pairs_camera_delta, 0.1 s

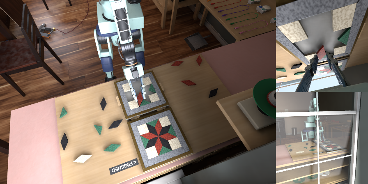R 8 23 927, 22 88 42, 94 -30 14, 33. Base. Camera 870, -4 -51 -86

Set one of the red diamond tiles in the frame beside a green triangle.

position x=+1 y=+4 z=+0 grip=-8 | base forward=+0 left=+0 turn_left=+0.0
